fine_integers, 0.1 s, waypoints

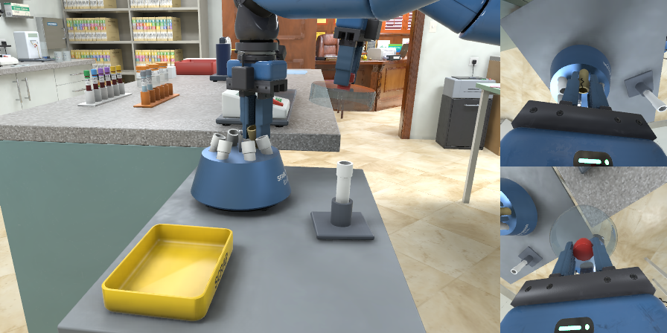R 477 -180 191, 12 0 -99, -13 -99 -2, 35. L 596 4 110, 0 0 -100, -96 29 0, 21. Base. Camera 345 634 271, 37 -88 -31, -92 -38 0
47738,-17991,19119,-31173,2012,-1837,3461,59584,376,11049,-18679,25205,18,2054,0,0,0

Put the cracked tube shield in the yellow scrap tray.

47678,-17963,19177,-31190,1943,-1825,0,59981,1706,14915,-18642,25240,33,0,-1,27,3
